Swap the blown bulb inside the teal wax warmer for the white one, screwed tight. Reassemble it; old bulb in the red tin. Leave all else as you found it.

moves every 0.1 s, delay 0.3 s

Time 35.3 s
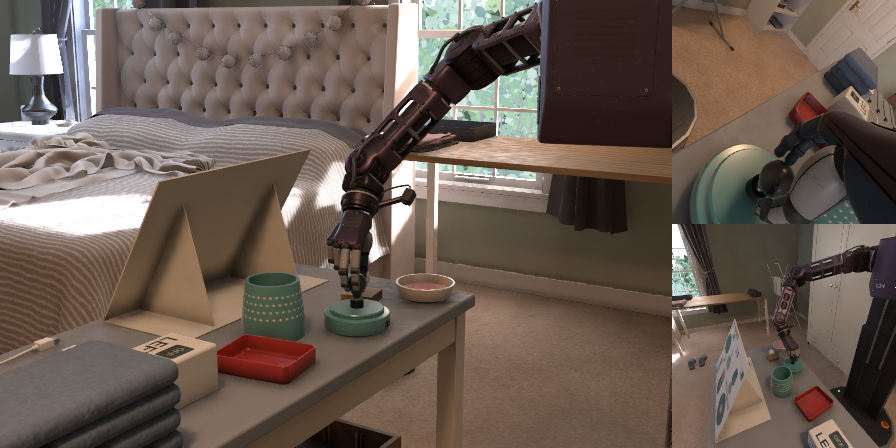C513 R508610617501600501456501410042t513512604i520566605m505566605r492533555l482533549e559519639

R499498499500558501500e497493500
R501499500500557500500e507511501
R503501500501558499500e513527500
R503501500501558499500e510536496
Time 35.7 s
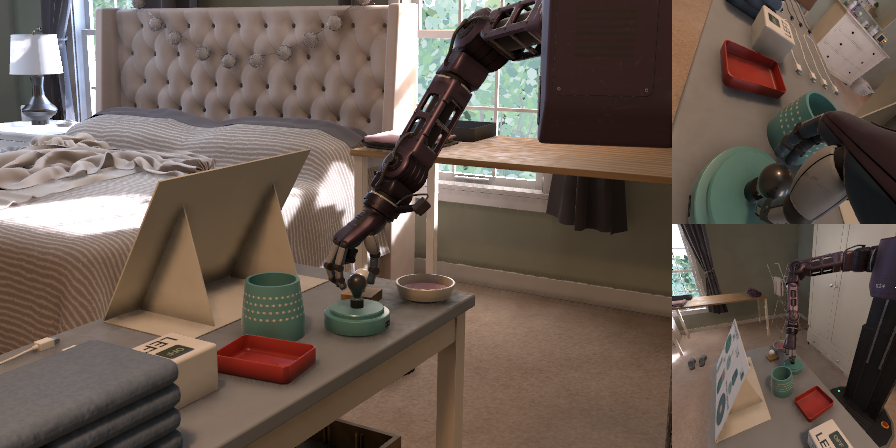C513 R507610617500600499405499470042t513512604i520566605m505566605r492533556l482533550e563512642

R502500500501558499500
R501500499500557499500e481525485
R500500498501557500500e470517481
R499501498501558500500e452499475
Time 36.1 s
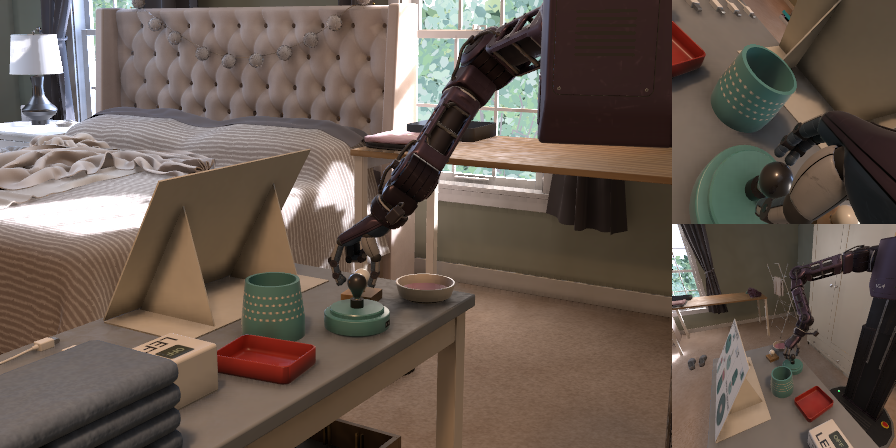C513 R508610618500600500412500547042t513512604i520566605m505566605r492533556l482533550e566520642

R500500498501557500500e440481469
R498498500501556500500e443475467
R499498501501557499500e457482469
R499498499501548499500e472491476
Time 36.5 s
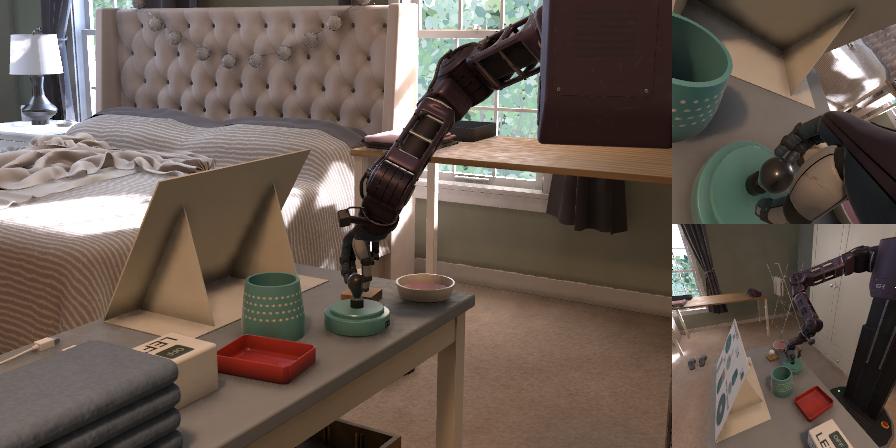C513 R508610617500600499470501595041t513512604i520566605m505566605r492533556l482533550e555526635

R499498498501527500500
R499499498500510500500
hold
hold
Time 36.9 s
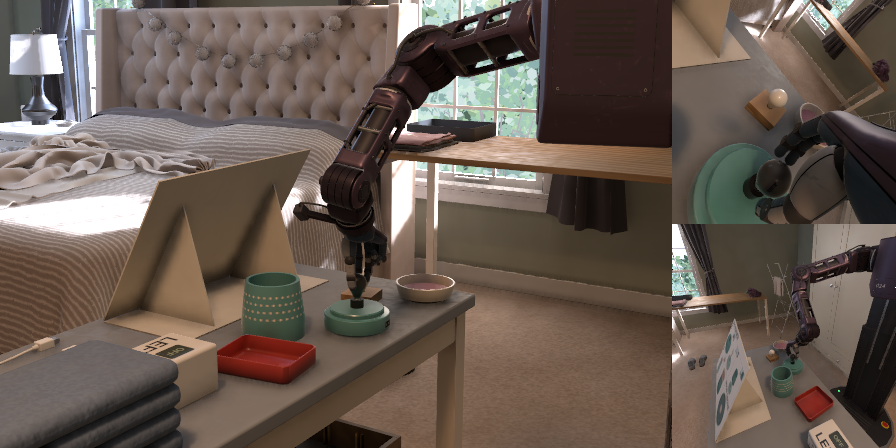C513 R508610618501600500538500593041t513512604i520566605m505566605r492533556l482533550e537519624

Rt500505500i500495500m500496500
Rm500490500e497497498
Rt500505500i500494500m500495500
Rt500504500i500494500m500495500
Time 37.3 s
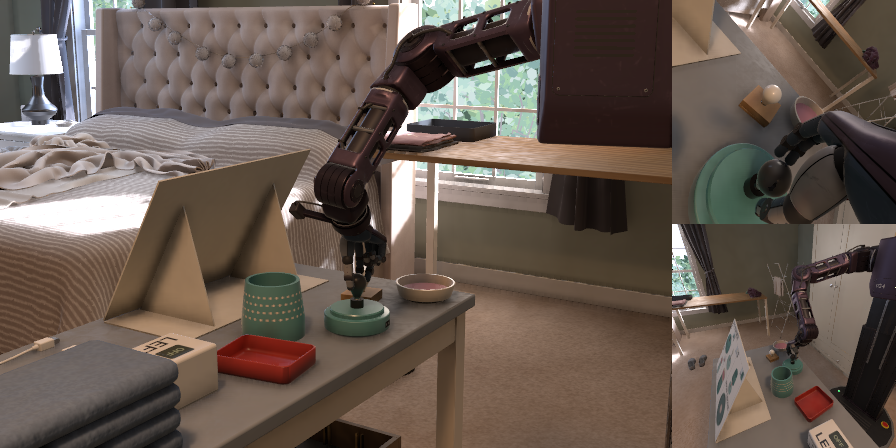C513 R508610618501600500541500591041t513512604i520566605m505566605r492533556l482533550e536519623

Rt500504500m500501500
Rt500504500i499499500
Rt500504499i499496499m500497499
Rt501517495i498489497m500491497r500500498l500500498
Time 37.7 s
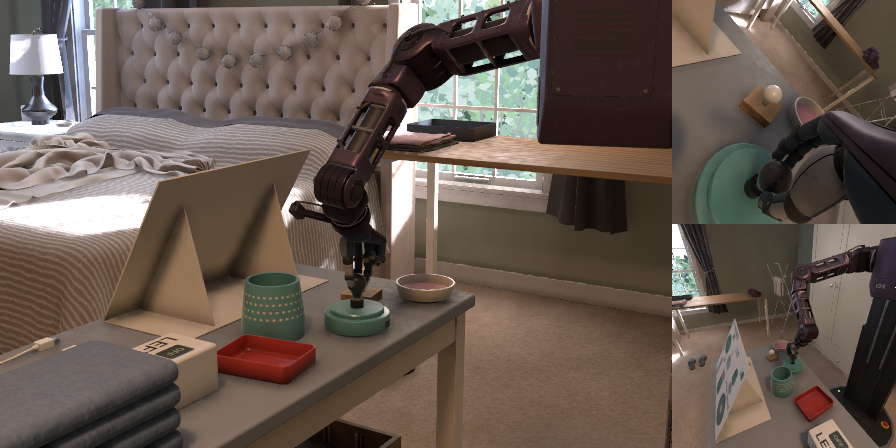C513 R508610618500600500541500591029t513518604i521559606m505560605r492533556l482533550e536518623

Rt503528490i498483495m499485495
Rt503531488i498481494m499484494r500500497l501500498
Ri498481494l501501498
R501501499500497500500t503529489m500486495r500500498
R501502499500492500500t502525491i497485495m500488496r500500498l500500498e498496499
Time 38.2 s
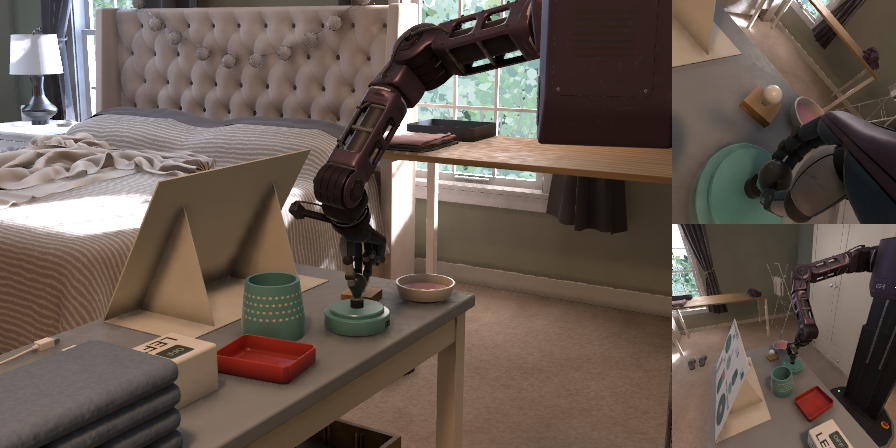C513 R508610618501600500541500591025t513521604i520558605m505558605r492533554l482533549e536518623

R501502499500476500500t502520494i497488497m500491497r500500498l500500498
R500502499500457500500t501515496i498491498m500494498r500500498
R501502499500446500500t501511497i499492498m500495498r500500498l500500498e520499520
R501502498499443500500t500508498i500493498m500497499r500500498e535507530
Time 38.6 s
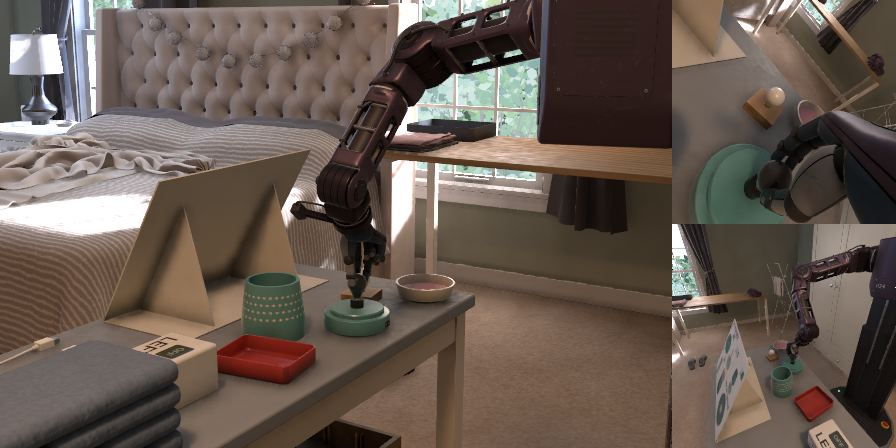C513 R508610618500600500534500594024t513521604i520557605m505558605r492533551l482534546e535517623

R501502498499442500500t500507499i499494499l500500498e547512535
R501502498499442500500t501512498i499491498m500495499r499501499l500501499e554513534
R501502498500441501500t502520495i498488497m500491498e558514530
R501502498500442501500t503526491i498485495m500488496e557510525
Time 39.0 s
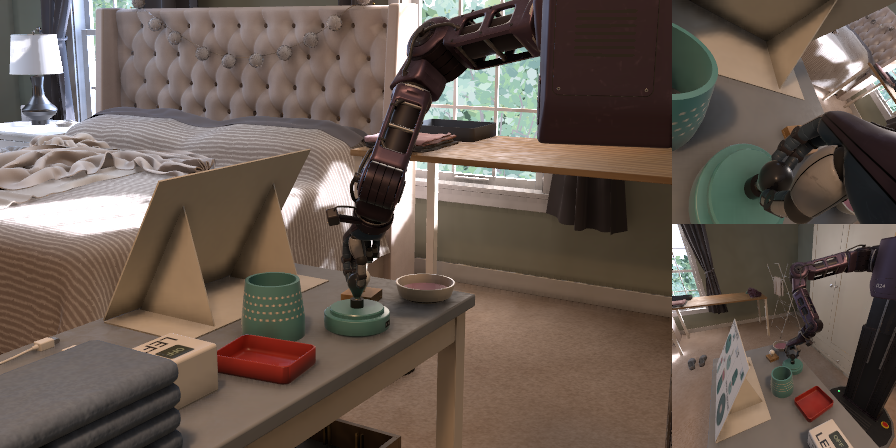C513 R508610618501600500465501594026t513520604i520558605m505558605r492533549l482534544e542516629

R501501498500442501500t503524492r500501499e545502518
R501502499500442500500t503522493i498486496m500489497e530494512
R500502499499442500500i498487497m500490497r500501499l500501499
R500502499499441501500t503520494i498488497m500491497r500501499
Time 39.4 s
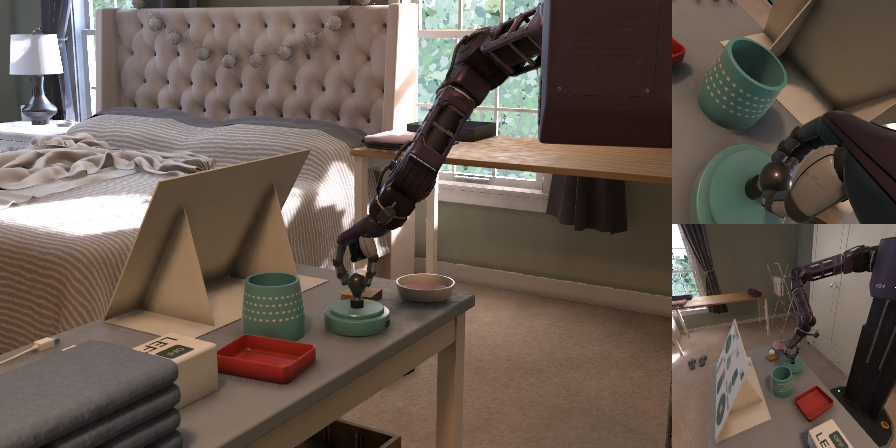C513 R508609617501600500409501542025t512520604i520557605m505558605r491534548l482535544e563520641

R500502499499442501500t503517496i499490498m500493498
R500501499499441500500t503514497i499492498m500495499e470488490
R499501498500442500500t503513497i499493498m500496499r500501500e475503489
R500502498500442499500t502512497i499495498m500498499e481516488
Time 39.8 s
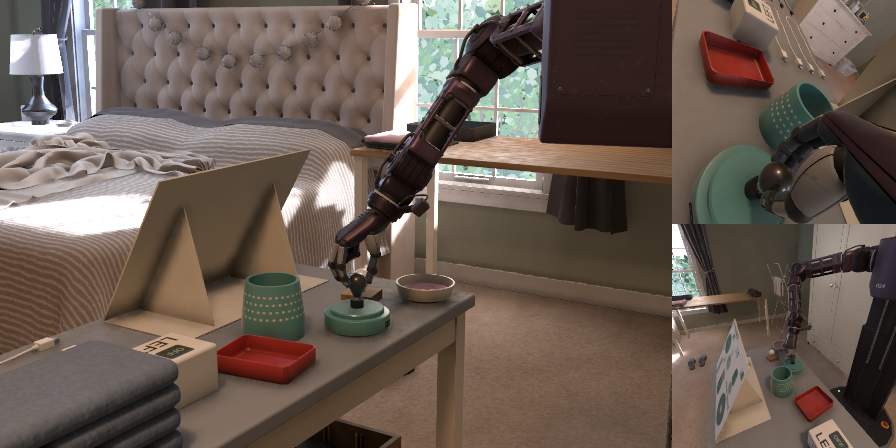C513 R508609617500600500406500465025t511519604i520557606m505557605r492535547l482536543e568515644

R501502499500443499500t501511498i499496499m500499500e482525486
R501502499501442499500t500514497i499495498m500498499e479528482
R501502499501443499500t501521494i499491497m500495498
R501502499500445499500t501520495i499491498m500494498
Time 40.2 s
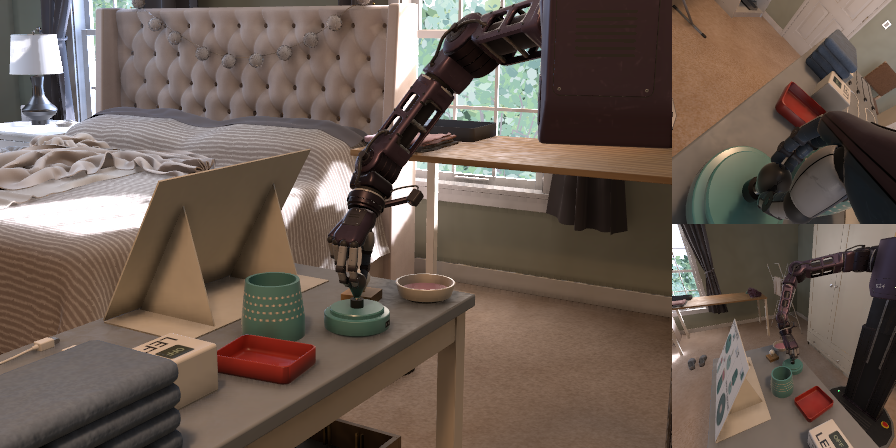C513 R508609617500600500458499409026t513518604i520556605m505556605r492536547l482536543e558514640

R500501499500462499500t500507499i500497500m500498500
R500501499500482500500t500498500i500501500m500501500
Rt500496500i500503500m500503500
R501502499500499500500t499494500i499505500m500505500
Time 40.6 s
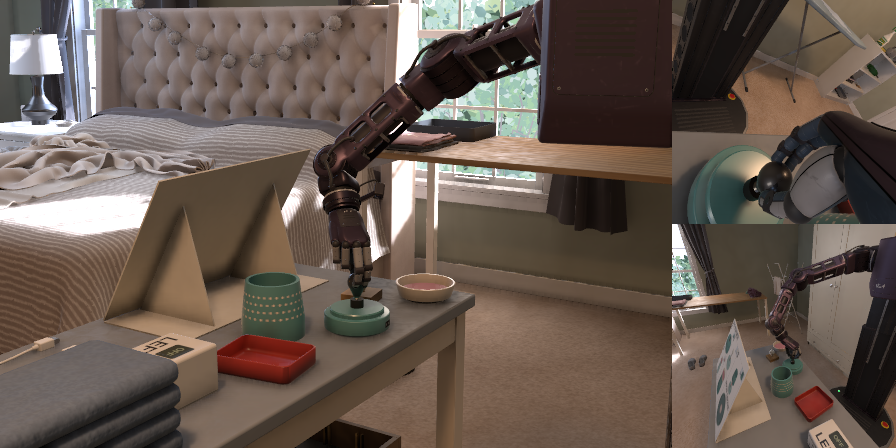C513 R508609617500600500531500405026t513519604i520557605m505557605r492536547l482536543e548522632

R500501499t499493500i499509500m500509500r500500502l500500502
Rt499496500i500507500r500500503l500498504
Rt499499500i500504500m500504500r500499503l501498505
R501499499500502500500t500501500r500498505l500499503
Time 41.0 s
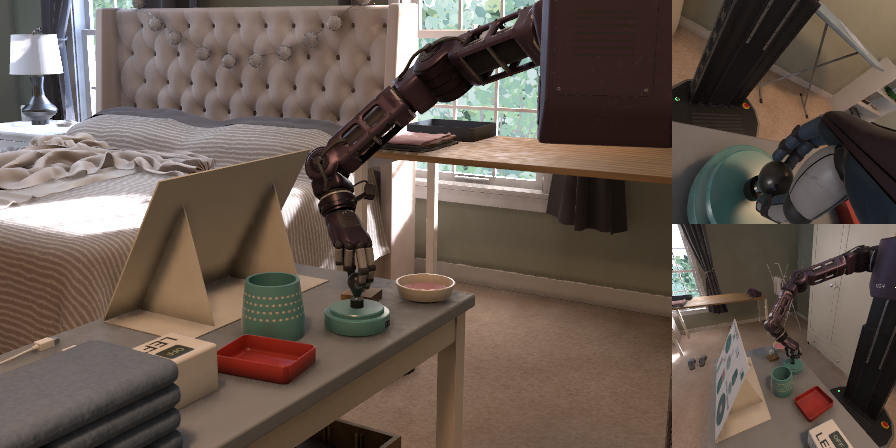C513 R508610617500600500538500408035t513514604i520561606m505561605r492536547l482536543e545523630

R501499499500520500500r500499503
R501499499501541500500t500501500r500500503l500500501
R501499499501554500500r500500502l500500501
R501499499500557501500l500500501
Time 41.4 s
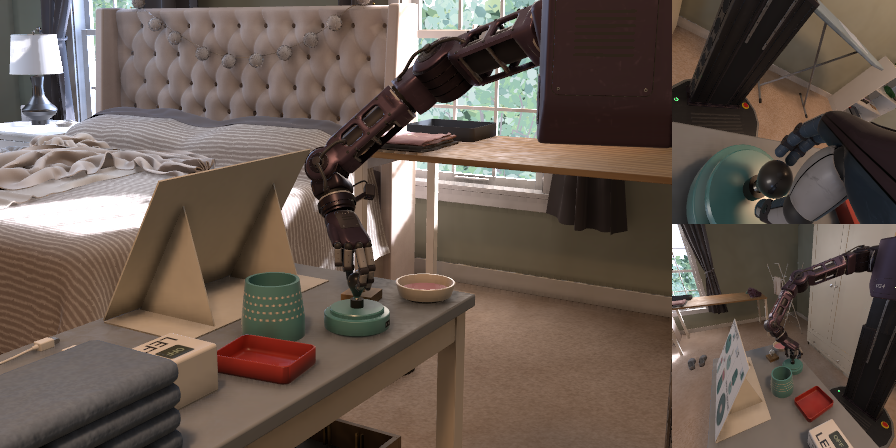C513 R508610617501600500536500407042t513512604i520566606m505566605r492535552l482534547e545523629

R500499499500559501500l500500501
R500498499500559501500r500499501
R500498498500559501500l501499502
R499498497499559501500l501499501
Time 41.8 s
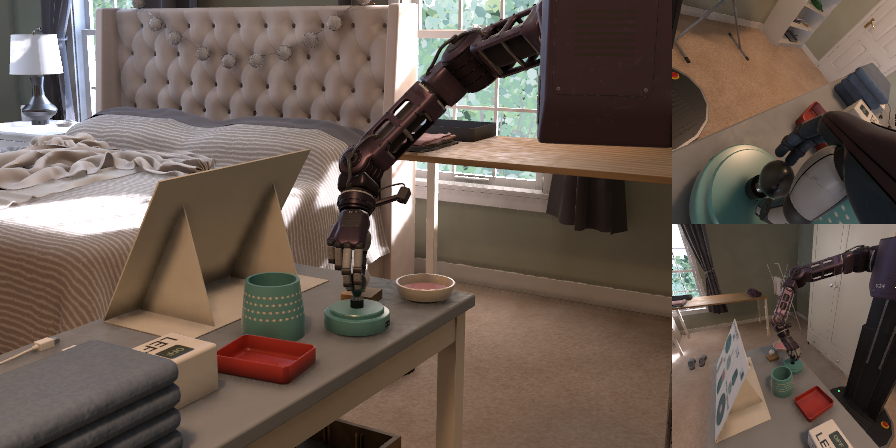C513 R508610617501600501467501406042t513512604i520566606m505566605r492534554l481534548e558520638

R499498498499559501500e494485500
R500499500500558501500e500500500
R502501501501558499500e510519501
R502501500501558499500e514533499
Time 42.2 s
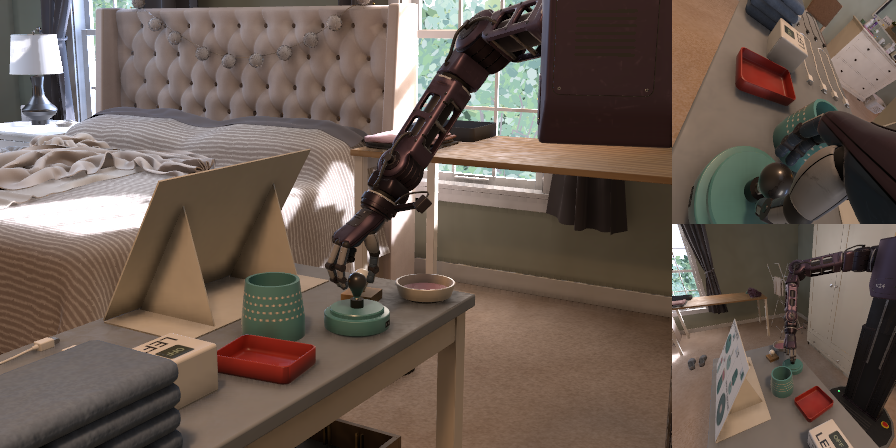C513 R507609617500600499409500459042t513512604i520566606m505566605r492534555l482533550e564513642

R502500500501557499500
R502500500501557499500
R500500498500558500500e477523483
R500500497500558500500e464512479
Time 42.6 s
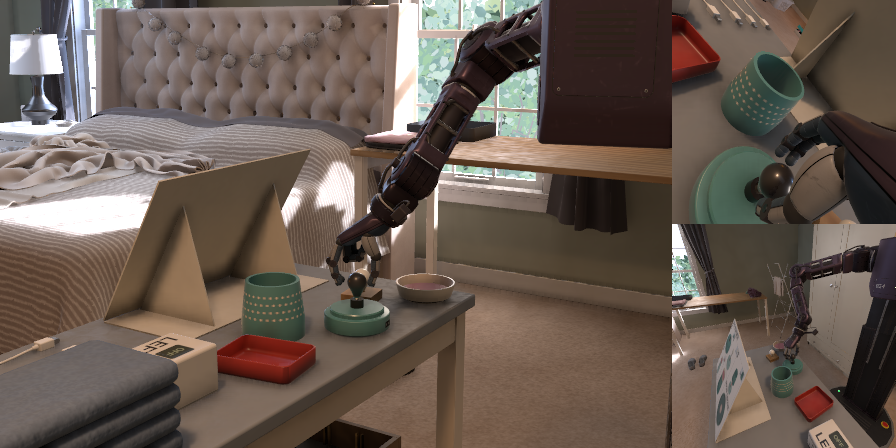C513 R507609617500600500407500536042t513512604i520566606m505566605r492534555l482533550e566518642

R500500497501557500500e445490472
R499499499501558499500e437476466
R498497501502558500500e447477466
R498497500501557500500e462487470
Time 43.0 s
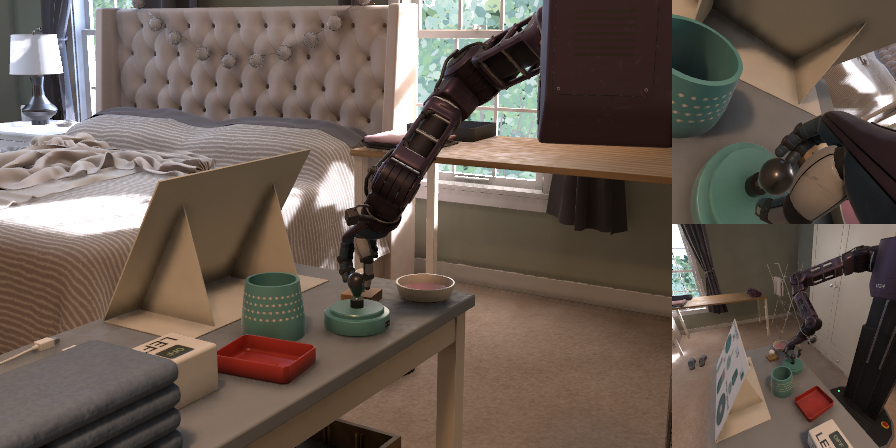C513 R508610617500600499459501591042t513512604i520566606m505566605r492534555l482533550e558526637

R499498499501539500500
R499499498500517500500e490497491
hold
R500499499500501500500
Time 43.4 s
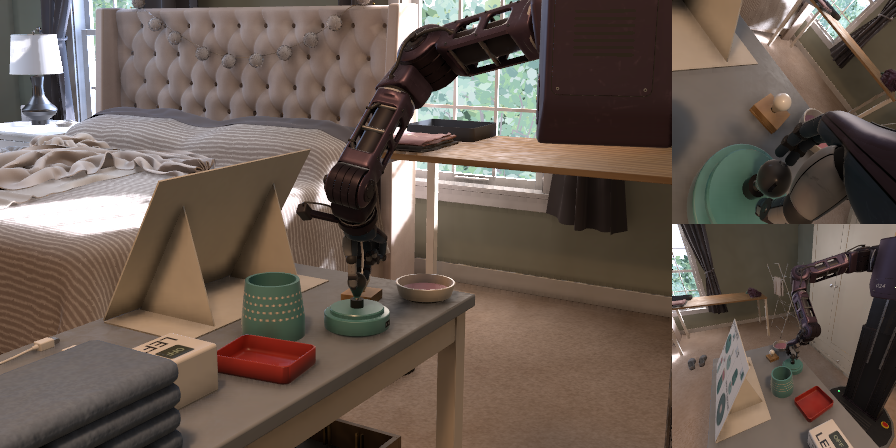C513 R508609618500600500534500594042t513512604i520566606m505566605r492534555l482533550e538518625

R500500498
hold
hold
hold
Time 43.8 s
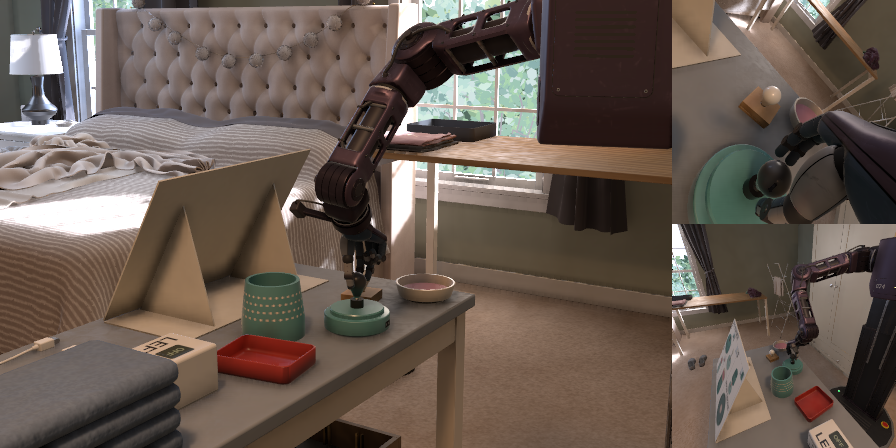C513 R508609618500600500541500591042t513512604i520566606m505566605r492534555l482533550e536518623

Rt500505500i500495500m500496500
Rm500490500
Rt500505500i500494500m500496500e499498499
R501499500t500504500i500494500m500496500
Rt500504500m500501500
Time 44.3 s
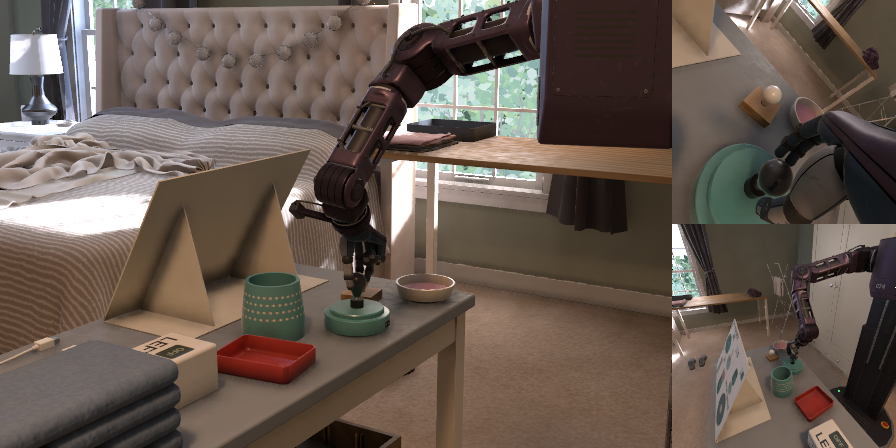C513 R508609618500600500541500591038t513514604i520564606m505564605r492534555l482533550e536518623

Ri500499500
Rt501510498i500494499m500496499
Rt502522493i499488496m500489496r500500498l500500498
R500500499500499500500t503532487i498482494m500484494
R500501499500497500500m500486495r500500497
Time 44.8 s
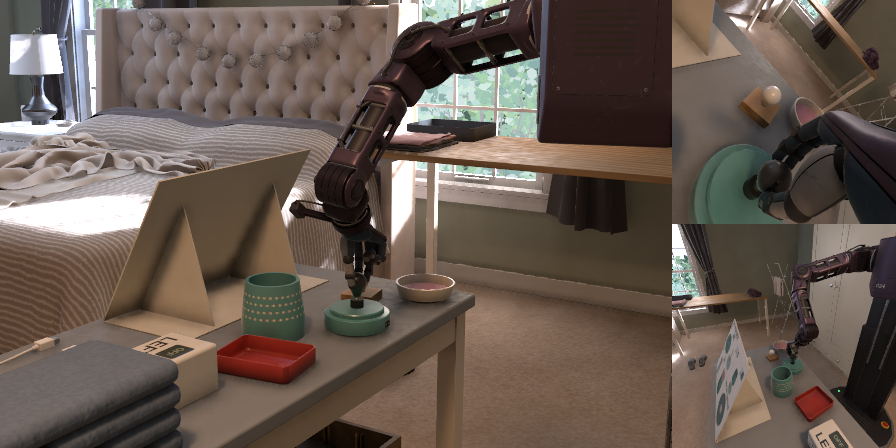C513 R508609618500600500541500591030t513518605i520560606m505561605r492534555l482533550e535517623

R500501499500492500500t503529489l501500498
R500502499500476500500t503528490r500500498e501493503
R500502500500458500500t503525491i498485496m500488496r500500498l501500498
R500502499500446500500t503520494i498488497m500491497r500500498l500500498e522499522
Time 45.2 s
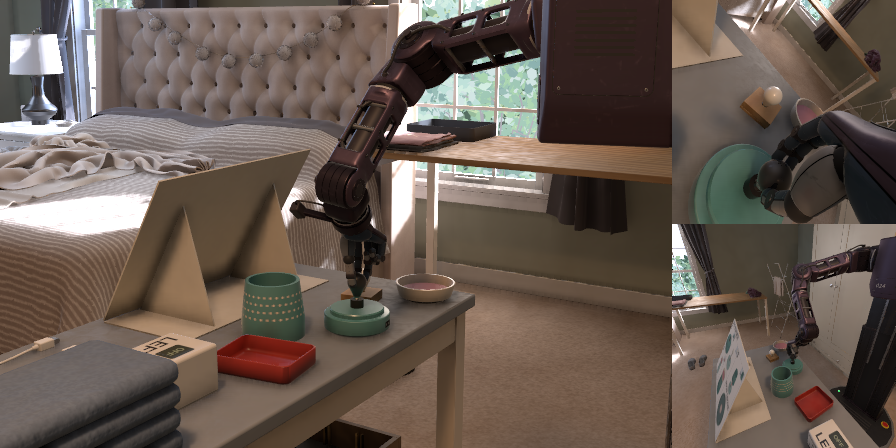C513 R508609618500600500539500592024t513521604i520558605m505558604r492533553l482533548e535517623

R500502499499442500500t503516496i498490498m500493498r500500498e539509533
R500502498499443500500t502512497i498492498m500495499r500500498l500500498e550515536
R500502498499442500500t502509498i499493498m500496499r500501498e555514533
R500502498500442500500t502508499i499494499m500497500l500501499e558513529
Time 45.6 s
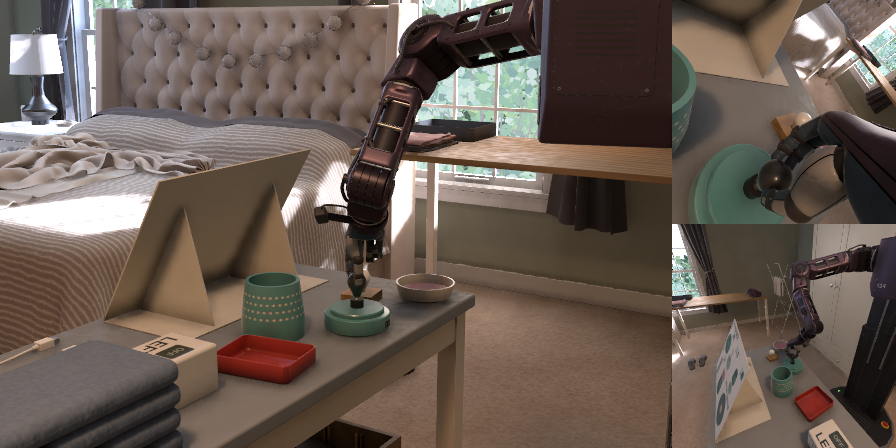C513 R508609618501600500483500599025t512521604i521558605m505558605r492533550l483533545e539515627

R500502498500442501500t502512497i499492498m500495499e555509523
R500501498500442501500t503520495i498489497m500492498r499501499
R501501498499441501500t503524493i498487497m500490497l500501499e526492511
R500502498499441500500t503524492i498487496
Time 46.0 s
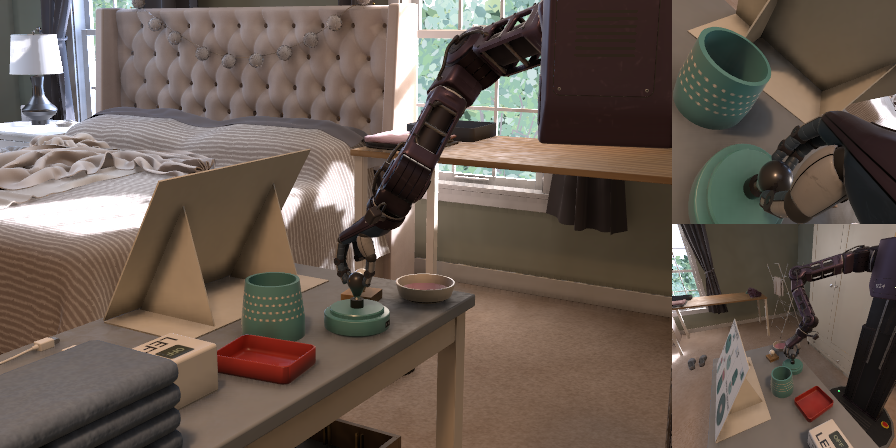C513 R508609618501600500419501559027t513519604i520558606m505558605r492534548l482533544e559520639

R500502498499442501500i499486496m500490497r500501499
R500501498499442501500t504522493i499487496m500491497
R500501498499442500500e470490490
R500501497500442500500t504520494i498490497m500493498r500501500e472502488
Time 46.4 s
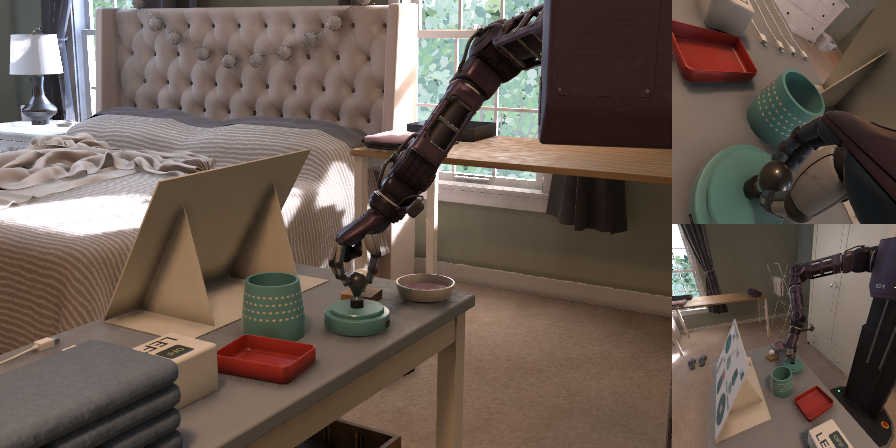C513 R508609618501600500401501484025t512520604i520557605m505557605r491535548l482535543e570517644

R501501497500442499500t503519495i498491498m500495499e480516488
R501501498500442499500t502518496i498492498m500496499e482524486
R502502499501441499500t501517496i499493498e480529483
R502502499501442499500t501516496m501497499
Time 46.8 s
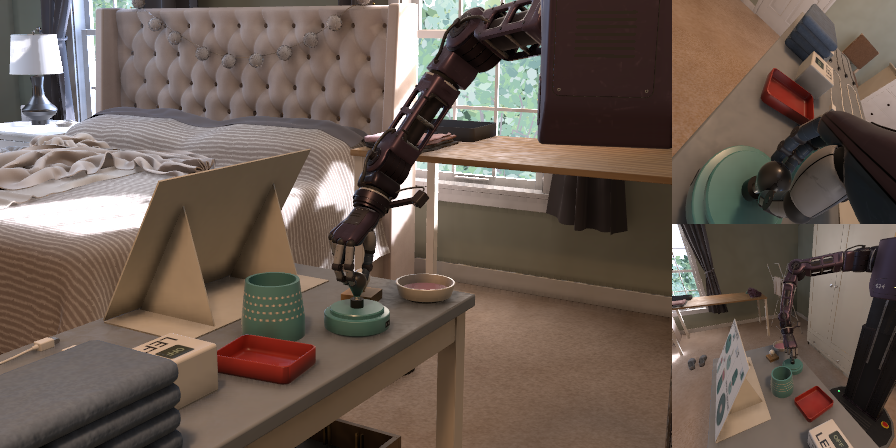C513 R508609617499600500441499419025t514519604i520556605m505556605r492536547l482535543e560512641

R502502499500445499500t500512497i499494498m501498499
R501501499500462499500t500504500i500497500m500499500
R501501499500482499500t500499500i500501500m499500500
Rt500497500i500502500m499502500
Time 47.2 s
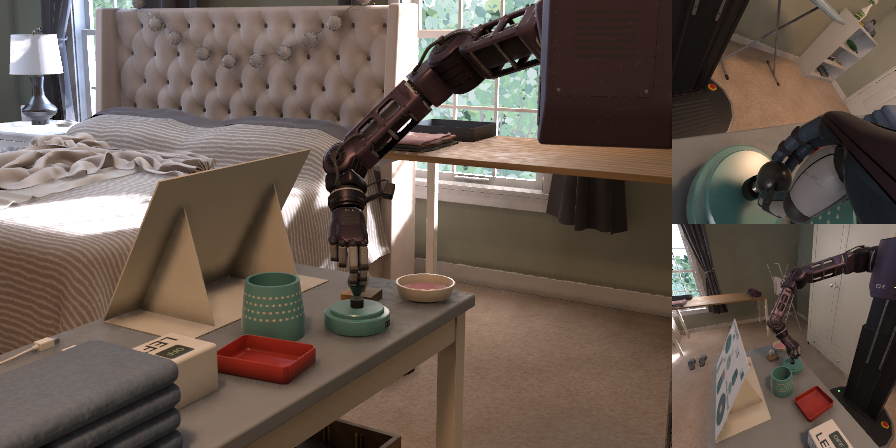C513 R508609617500600500515500401026t514519604i520557605m505557605r492536547l482535543e551520635

Rt500495500i499504500m500505500
Rt500493500i499509500m501510500r500500502l500499502
Rt499495500i500507500r500498505l500499504
Rt499499500m501504500r500499503l500498505
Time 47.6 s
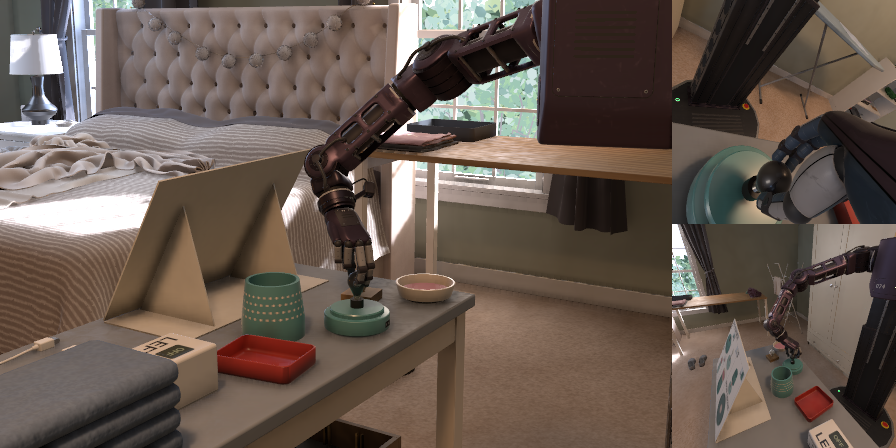C513 R508609617501600500539500408030t514516604i520559606m504558605r492536547l482535543e545523630

R501500498500502501500r500498504l500500502
R500500499500520501500r500498503l501499502
R500500499500541500500l501500501
R501499500500554500500r500500502
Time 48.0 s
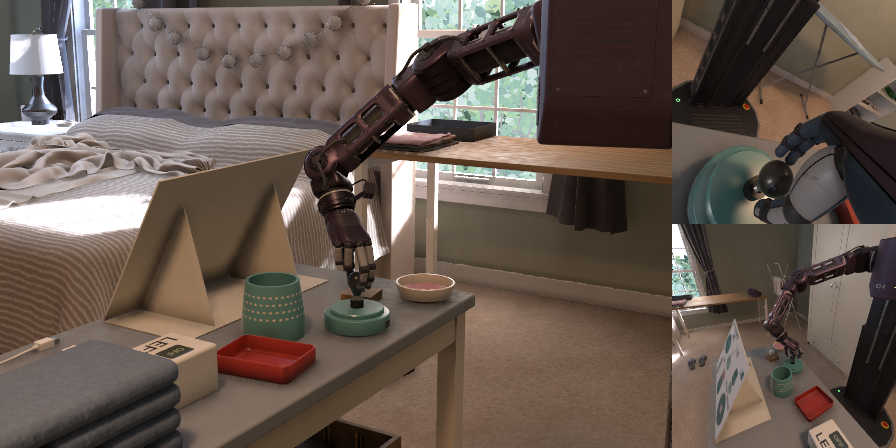C513 R508609617501600500538500408043t513511605i520567606m505567605r492535551l482533547e545523630

R501498499500557500500l500500502
R500498499500559500500
R500498498500559500500r500500501
R500498498500558501500r500500501
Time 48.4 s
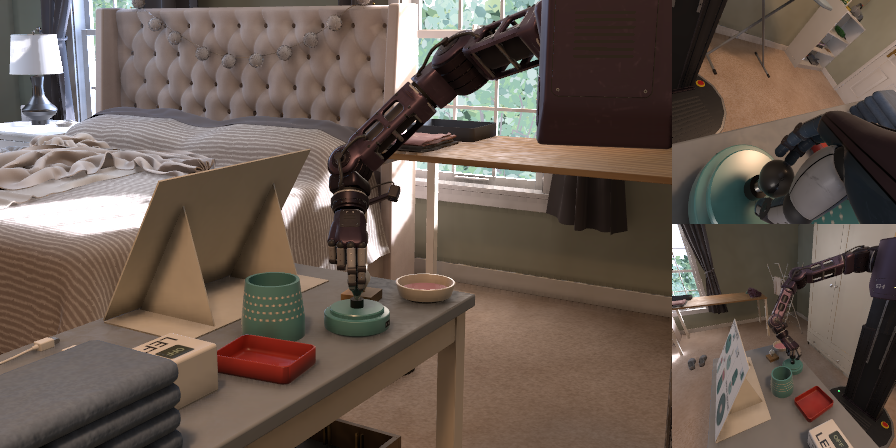C513 R508610618501600500486500401042t513512605i520567606m505566605r492533554l482533548e554521636

R499498498500558501500
R499498499500559501500e494484500
R499499500501558501500e500500500
R501501500501558499500e511520501
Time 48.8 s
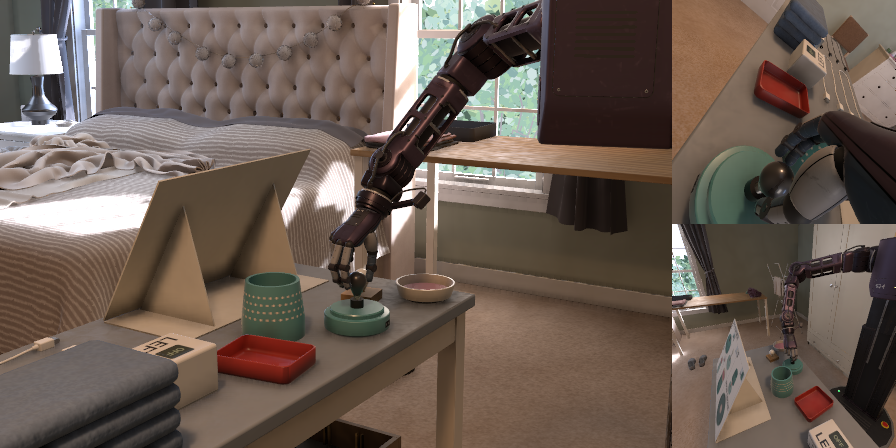C513 R508609617501600500419500441042t513512605i520567606m505566605r492533555l482533550e565515642

R502501500501558499500e515534499
R503500500501558499500
R502500500501557500500
R500499499501557500500e477522484
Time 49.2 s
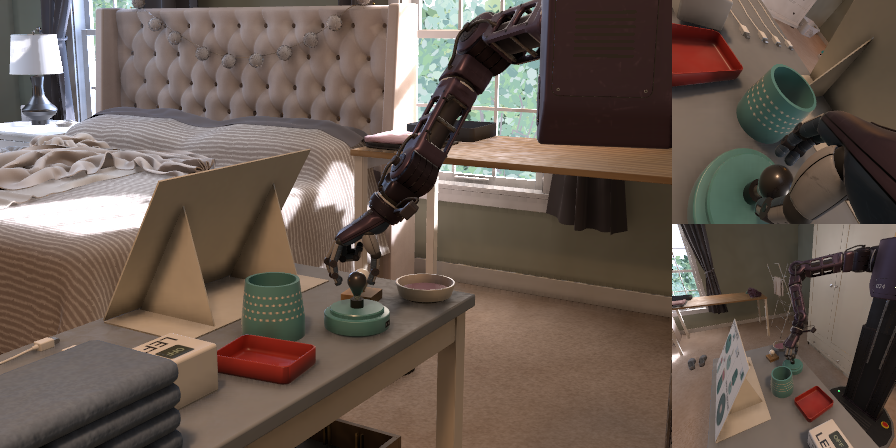C513 R507609617500600499401500517042t513512605i520567606m505566605r492533556l482533550e565514643

R499500498500558500500e463511479
R499500497500556499500e446490473
R499499499501554500500e440477468
R498498500502555500500e447476467
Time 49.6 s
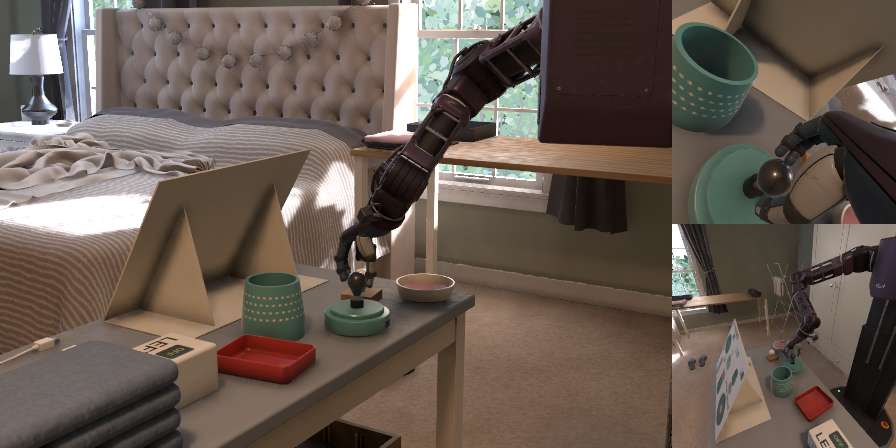C513 R508609618500600499443501582042t513512605i520567606m505566605r492533556l482533550e562525639

R499498500502556500500e461485470
R499498498501542499500e475493478
R499498498500521500500
hold
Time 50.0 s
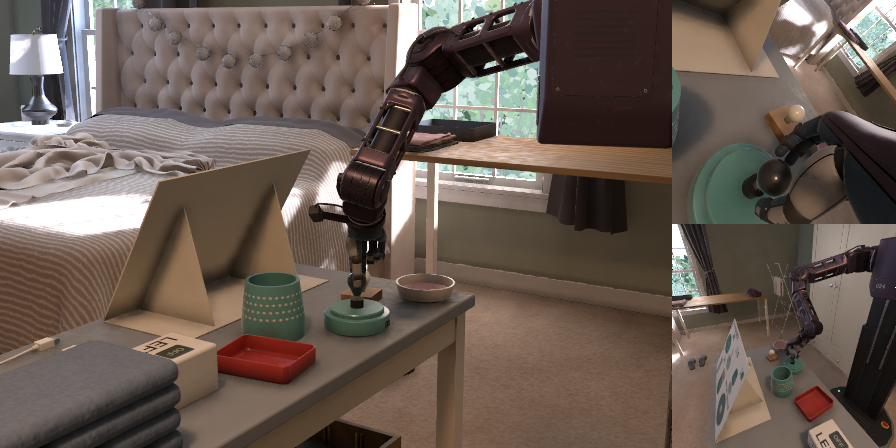C513 R508609618500600500514500599042t513512605i520567606m505566605r492533556l482533550e542519628

hold
hold
Rt500505500i500495500m500495500
hold
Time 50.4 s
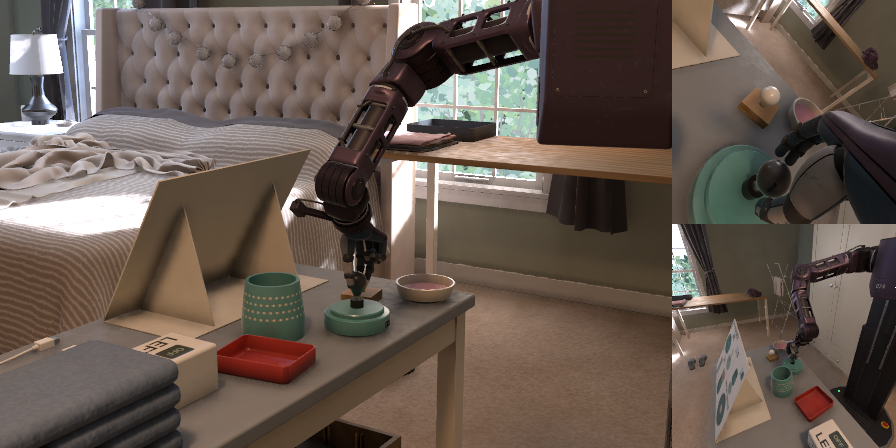C513 R508609618500600500541500591042t513512605i520567606m505566605r492533556l482533550e536517623

R500500499t500505500i500494500e498498498
Rt499504500i500494500m500495500e496495497
Rt499504500i500495500
Rt500501500i500498500m500498500
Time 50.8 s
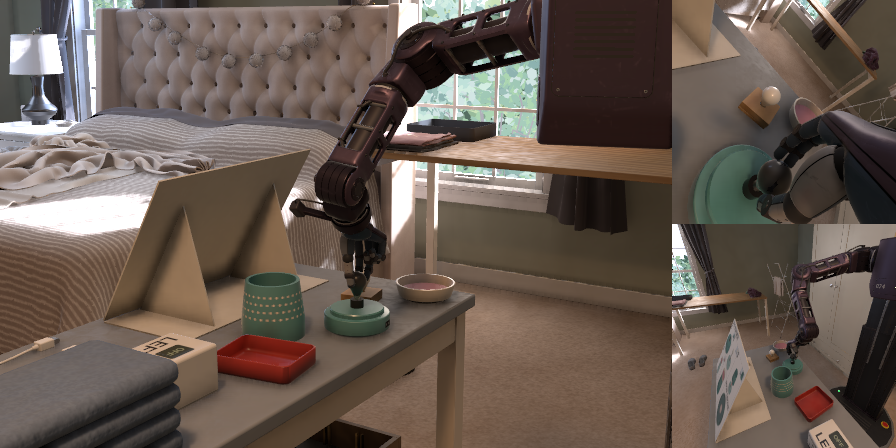C513 R508609618500600500541500591034t513516605i520562606m505562605r492533556l482533550e536518623

Rt501514497i499492498m500495498r500501499l500500499
Rt503526492i498486496m499489496r500500497l501500498
R500500499500499500500t503532487i498483494m499486494
R501501499500496500500t503529489i498484495m499487495l501500498
R501502499500488500500i498483495m500486495r500500498l500500498
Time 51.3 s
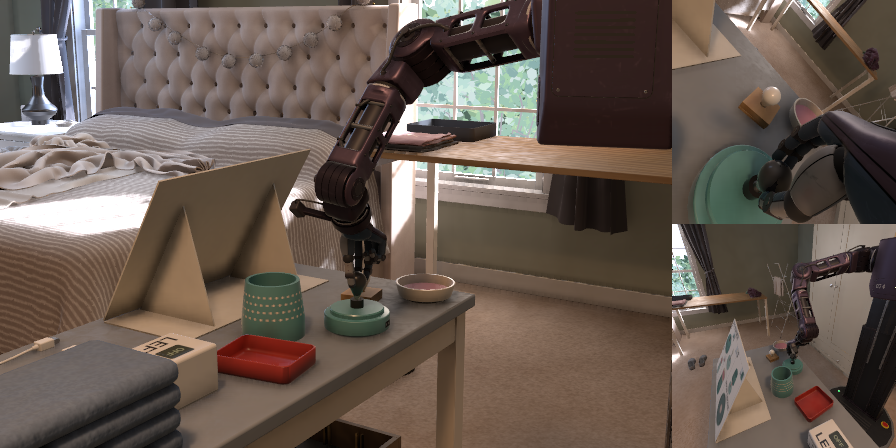C513 R508609618500600500541500591028t513518605i520559606m505559605r492534555l482533550e535516622

R501502500500470500500t503526490i498484495m500487495r500500498
R501502500500454499500t502523492i498486496m500489496r500500498l500500498
R501502499500445499500t502519494i498489497m500491497r500500498e524500523
R501502498499443499500t501516496i499491498m500494498r500500498l500501498e539509532
